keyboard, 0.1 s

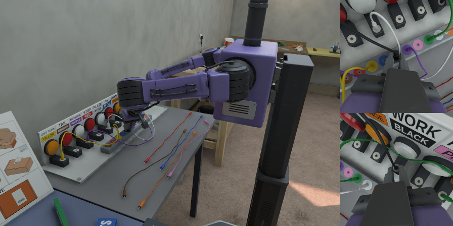R -181 568 1378, -52 84 -17, -30 0 95, 18. L -180 568 1130, -29 84 45, 84 0 54, 18. Base. Camera 634, 2 40 92, 100 -4 0

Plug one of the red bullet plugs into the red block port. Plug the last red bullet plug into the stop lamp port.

R> d1 r3 w1 L> d1 r3 s2
